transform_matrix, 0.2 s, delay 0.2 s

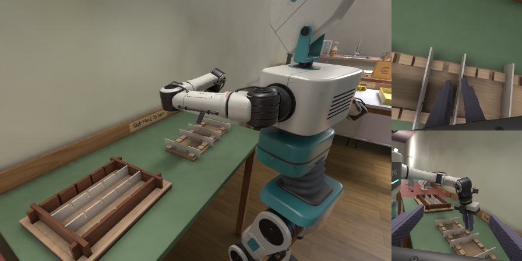R 325 -237 325, 23 97 -7, 97 -23 3, 128. L 512 80 101, 35 9 -93, 61 -78 15, 19. Base. Camera -266 721 538, 70 -56 -44, -61 -79 2
right matrix: -0.014 0.973 0.232 0.325 0.076 -0.230 0.970 -0.237 0.997 0.032 -0.071 0.325; gripper: 0.128
left matrix: 0.712 0.610 0.348 0.512 0.624 -0.777 0.088 0.080 0.324 0.155 -0.934 0.101; gripper: 0.019
base: 0.000 0.000 0.000

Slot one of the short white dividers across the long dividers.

right matrix: -0.014 0.973 0.232 0.325 0.075 -0.230 0.970 -0.237 0.997 0.031 -0.070 0.325
left matrix: 0.822 0.410 0.395 0.540 0.387 -0.911 0.140 -0.023 0.417 0.038 -0.908 0.097
